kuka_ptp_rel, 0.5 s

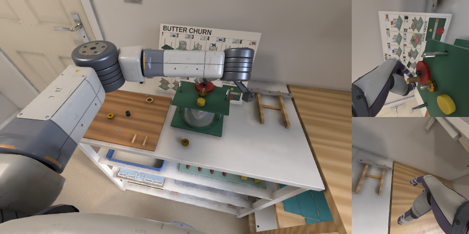R joints 134 74 -122 112 71 -78 65, 530 -412 232, 0 0 -100, 89 -46 0, 96, tips 15 -13 123, 24 106 124, 6 106 125, -10 40 66, -21 39 60. L joints 89 9 -89 91 35 -104 41, 611 28 174, 23 65 -72, -95 32 -1, 5, tips 15 -34 124, 15 -62 126, 6 -45 63, -10 -43 57, -22 -42 51. Torso joints 642. Base. Head 12 51. Camera 125 16 528, 62 13 -77, 21 -98 0

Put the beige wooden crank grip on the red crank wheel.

L: GRIP(8.2)
L: SET_thumb({thumb_x -0.9, thumb_y 10.4, thumb_z 2.3})
L: SET_index({index_x -2.9, index_y -11.9, index_z 2.6})
